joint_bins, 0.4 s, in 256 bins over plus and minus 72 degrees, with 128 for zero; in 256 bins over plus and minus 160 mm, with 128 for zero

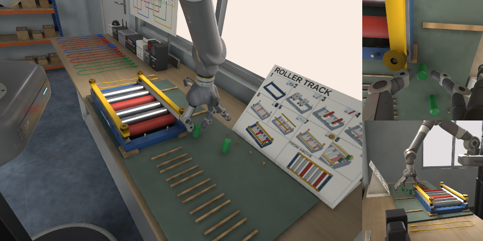R joints -11 52 14 96 -30 40 7, 592 215 882, 0 0 -100, 94 33 0, 38, tips 0 -32 176, 30 125 157, 0 30 178, -30 125 157. Torso joints 872. Base. Camera 341 -391 1363, 24 78 -58, 97 -24 8

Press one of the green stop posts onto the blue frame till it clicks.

128 128 128 128 128 128 128 38 128 134 128 128 128 128 128 121 128 128 128 128 128 128 128 128
